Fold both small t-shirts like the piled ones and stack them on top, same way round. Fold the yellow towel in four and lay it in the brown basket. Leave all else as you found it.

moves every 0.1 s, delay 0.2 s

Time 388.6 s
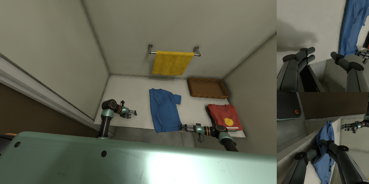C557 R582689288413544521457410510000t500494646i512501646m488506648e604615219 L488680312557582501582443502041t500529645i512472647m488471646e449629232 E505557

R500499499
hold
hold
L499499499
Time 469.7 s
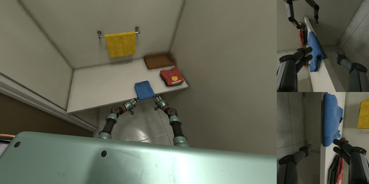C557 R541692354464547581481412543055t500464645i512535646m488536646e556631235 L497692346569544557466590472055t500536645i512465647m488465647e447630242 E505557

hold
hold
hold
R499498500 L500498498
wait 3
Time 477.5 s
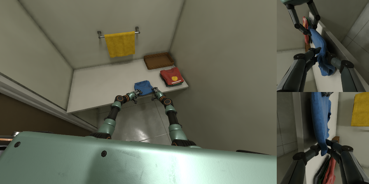C557 R537682374467541585484409538002t500491646i512510647m488509647e552628250 L504682366571543556467590473003t500510646i512490648m488491648e451628259 E505557

R501474515504502501500 L501474516501501499500
R501475516503502501500 L501474517501501499500
R501474517503503501500 L501475516501501499500
R501475516504503501500 L501475516501501499500
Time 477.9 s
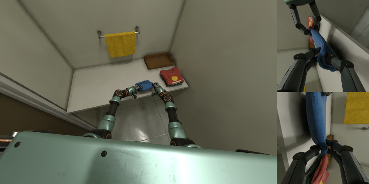C557 R537671380470536588487407534002t500491646i512510647m488509647e551628252 L504671372572541556467591475003t500510646i512490648m488491648e451627263 E505557

R501475516504502501500 L500475516501501499500
R501474517504502501500 L501474517501501499500
R501476517503502501500 L502476517501502499500
R501476518503502501500 L502475518
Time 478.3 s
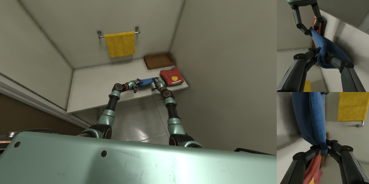C557 R538661387472532591489405530002t500491646i512510647m488509647e550626256 L505661379573539555469592476003t500510646i512490648m488491648e451626269 E505557

R502477517503502501500 L501476518
R502476517503503501500 L502476518500501499500
R502475517504503501500 L502475518501501499500
R502476517504502501500 L502476517501501499500
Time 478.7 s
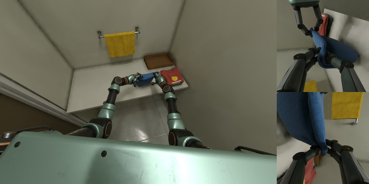C557 R538652395474527593491404526002t500491646i512510647m488509647e550624261 L506652387575538554469592477003t500510646i512490648m488491648e451623276 E505557

R502476518503502501500 L502476517501501499500
R502476518503502501500 L502476518
R501477517503502501500 L501476518501501500500
R502476517503502501500 L501476518501501500500
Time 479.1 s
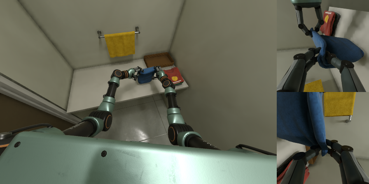C557 R539642402477523595493403522002t500491646i512510647m488509647e550622267 L507642395576537553470593479003t500510646i512490648m488491648e451618284 E505557

R502476517503502501500 L502476517501501499500
R502475517504503501500 L502476517501501499500
R501477516503503501500 L501477517
R501482513502502501500 L501481513500501499500
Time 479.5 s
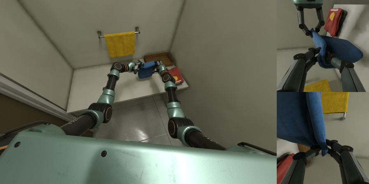C557 R540633410480518596495402518002t500491646i512510647m488509647e550618274 L508633403577536553471593480003t500510646i512490648m488491648e451612293 E505557

R501485509502501501500 L501485509
L500492503
R500496500
L500498498
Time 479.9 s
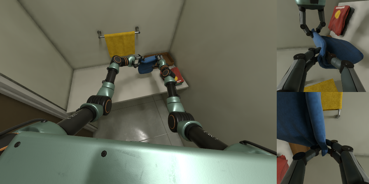C557 R541625416482515597497401514001t500491646i512510647m488509647e550614279 L508625409578535552472594480003t500510646i512490648m488491648e451606299 E505557

hold
hold
hold
hold
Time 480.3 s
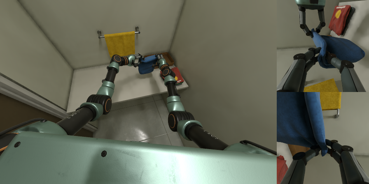C557 R541625417482514597497401514001t500491646i512510647m488509647e550614280 L508624409578535552471594480003t500510646i512490648m488491648e451606300 E505557

R500498498
hold
hold
hold
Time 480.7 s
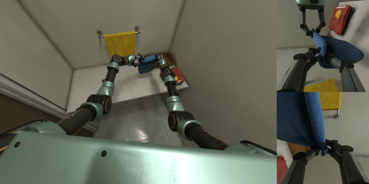C557 R541625417482514597497401514001t500491646i512510647m488509647e550614280 L508625409578535552471594480003t500510646i512490648m488491648e451606300 E505557

hold
hold
hold
hold
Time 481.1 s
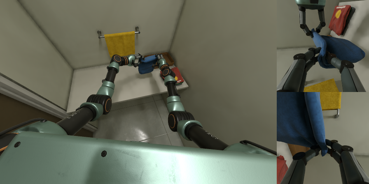C557 R541625417482514597497401514001t500491646i512510647m488509647e550614280 L508625409578535552471594480003t500510646i512490648m488491648e451606300 E505557

hold
hold
hold
hold
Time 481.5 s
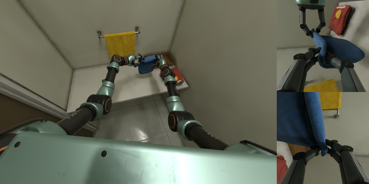C557 R541625417482514597497401514001t500491646i512510647m488509647e550614280 L508625409578535552471594480003t500510646i512490648m488491648e451606300 E505557

B502498500
B506490500
B513480500
B520469501
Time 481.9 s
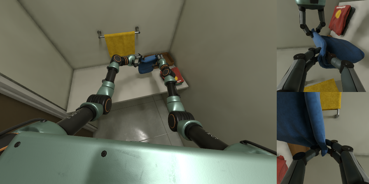C557 R541624417482514597497401514001t500491646i512510647m488509647e551614280 L508624409578534552472594480003t500510646i512490648m488491648e451606300 E505557

B527459501
B531451501
B535446501
B537444501
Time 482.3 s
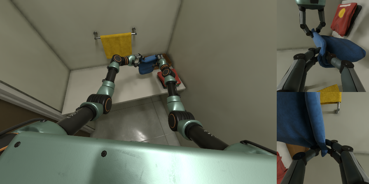C557 R542624417482514597497401514001t500491646i512510647m488509647e552614281 L509624410578534552472594481003t500510646i512490648m488491648e453605301 E505557

B537444501
B535446501
B532450501
L498497497501500500500 B529455501
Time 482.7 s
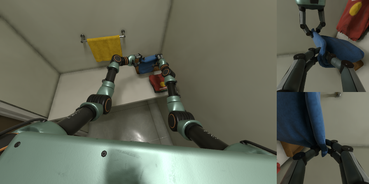C557 R541625417482514597497401514001t500491646i512510647m488509647e550614280 L508625409578535552471594480003t500510646i512490648m488491648e451606300 E505557

B524464501
L498498497 B518474501
B511484500
hold
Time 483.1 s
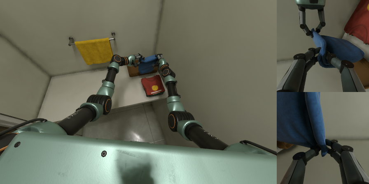C557 R540625416482514597498401514001t500491646i512510647m488509647e549614279 L508625409578535552471594481003t500510646i512490648m488491648e450606299 E505557

hold
hold
hold
hold
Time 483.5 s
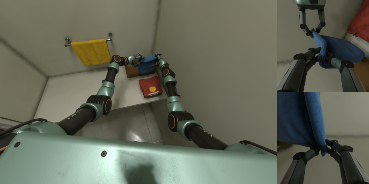C557 R540625416482514597497401514001t500491646i512510647m488509647e550614279 L508625409578534552471594481003t500510646i512490648m488491648e450606299 E505557

hold
hold
hold
hold
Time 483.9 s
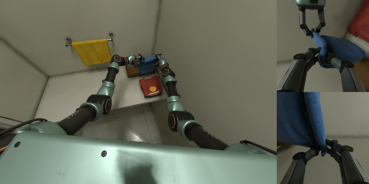C557 R541625417482514597497401514001t500491646i512510647m488509647e550614280 L508625409578534552471594481003t500510646i512490648m488491648e451606300 E505557

hold
hold
hold
hold
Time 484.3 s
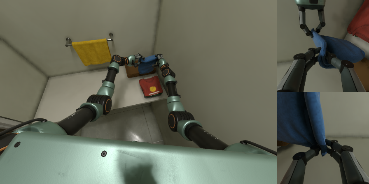C557 R541624417482514597497401514001t500491646i512510647m488509647e551614280 L508624409578534552471594481003t500510646i512490648m488491648e451606300 E505557

hold
hold
R500498498
hold
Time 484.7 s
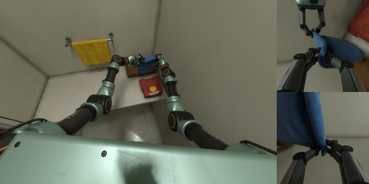C557 R541625417482514597497401514001t500491646i512510647m488509647e550614280 L508625409578534552471594481003t500510646i512490648m488491648e451606299 E505557

hold
hold
hold
hold
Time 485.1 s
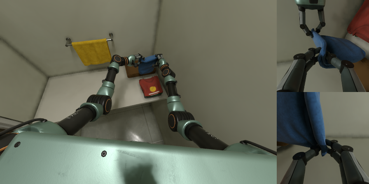C557 R541625417482514597497401514001t500491646i512510647m488509647e550614280 L508625409578534552471594481003t500510646i512490648m488491648e451606300 E505557

hold
hold
hold
hold
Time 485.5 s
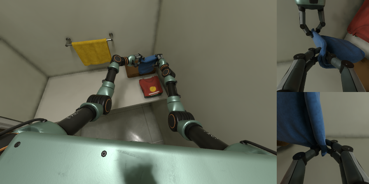C557 R541625417482514597497401514001t500491646i512510647m488509647e550614280 L508625409578534552471594481003t500510646i512490648m488491648e451606300 E505557

R501502496 L501502496
R502507494 L502507494
R503512491 L503512491
R504515489 L503515489
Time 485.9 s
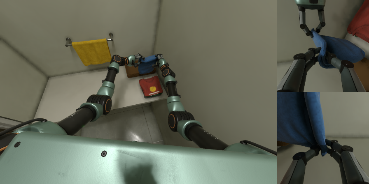C557 R541625416482514597497401514001t500491646i512510647m488509647e550614279 L508625409578534552471594481003t500510646i512490648m488491648e451606299 E505557

R504516487 L504516488500501500500
R504515486499500500500 L504515487500502500500
R504514486498500500500 L503515486500503500500
R504514486498500500500 L503515485
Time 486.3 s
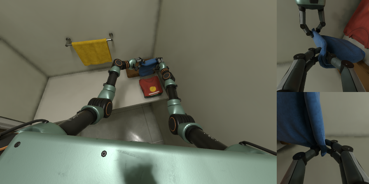C557 R542631413482514597497401514001t500491646i512510647m488509647e551616276 L510631406578534551471594481003t500510646i512490648m488491648e452609296 E505557

R503514486498500499500 L503515485500502501500
R503514485497500499500 L503514485500503501500
R503513485 L503514486500503501500
R503514485497500500500 L503514486500503501500
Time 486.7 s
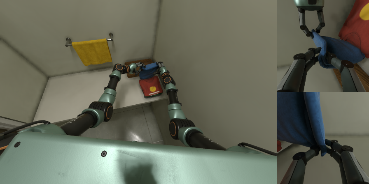C557 R544638407482517597497402517002t500491646i512510647m488509647e552620271 L511638400580535549470594482003t500510646i512490648m488491648e452612292 E505557

R503514486497500500500 L504514485499503500500
R503513486497500499500 L503514485499503500500
R503514485498500499500 L503514485500503501500
R504514485497500500500 L503514484500504501500
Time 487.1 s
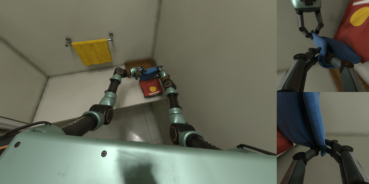C557 R545645402482522596496402521002t500491646i512510647m488509647e552622266 L513644395582536545469593483003t500510646i512490648m488491648e452614290 E505557

R504514485497501500500 L503513485500504501500
R504513485497501499500 L503514485500503501500
R503513485497500499500 L503515484500503500500
R503513485497500500500 L503514485500503500500
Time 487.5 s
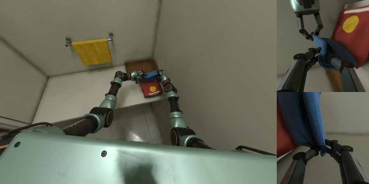C557 R547651396483526595496403525002t500491646i512510647m488509647e553624262 L514651389583537541467593484003t500510646i512490648m488491648e453616287 E505557

R503514485497501500500 L503514485499503501500
R503513485498501499500 L503513485499503501500
R504514484497500499500 L503513484500504501500
R504513484497500500500 L503513484500504501500
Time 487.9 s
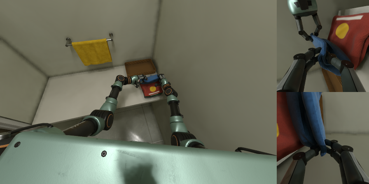C557 R548657390483530594495405530002t500491646i512510647m488509647e553626257 L515657383585538538465593485003t500510646i512490648m488491648e453618284 E505557

R504513484497501500500 L503514484500504501500
R503513485497501499500i500475487 L503513484500503500500
R503513485497501499500 L503513484500503500500
R503512485498501499500 L503513484500503501500
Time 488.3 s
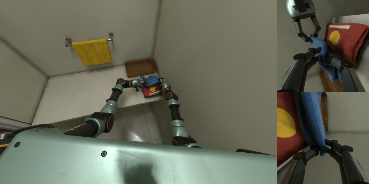C557 R549663384484534593495406533001t500491646i512510647m488509647e553628252 L517663377586539533463592486003t500510646i512490648m488491648e453619282 E505557

R504513484497501500500 L504513485500504501500
R504514484497500500500 L504513484499504501500
R504513485497500499500 L503513485500504500500
R504513485497501499500 L503513485500503501500
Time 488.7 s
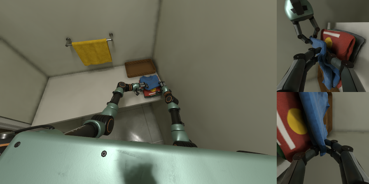C557 R551669378486538591494407537001t500491646i512510647m488509647e554629247 L518669371587540529462592488003t500510646i512490648m488491648e454621279 E505557

R502510488 L502510487500503501500
R501506491499500500500 L501506490
R501503495499500500500 L500503495
hold
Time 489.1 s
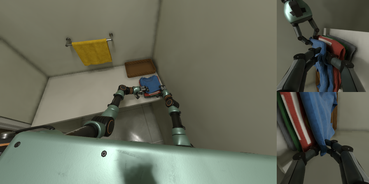C557 R552675372487541590494409541001t500491646i512510647m488509647e554630243 L520675365588541525461591489003t500510646i512490648m488491648e454621278 E505557

hold
hold
hold
R500498498 L500499498
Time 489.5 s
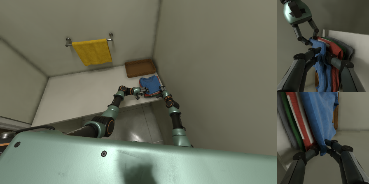C557 R552676371487542590494409542001t500491646i512510647m488509647e554630242 L520676364588541524461591489003t500510646i512490648m488491648e454621278 E505557

R500498496
R501499494
R502499493 L499499498
R502499494
R501499496
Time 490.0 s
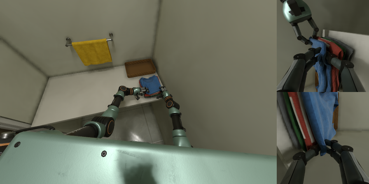C557 R553676370487542590494409542001t500491646i512510647m488509647e554630241 L520676364588541524461591489003t500510646i512490648m488491648e454622277 E505557

hold
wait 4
R501499498
hold
hold
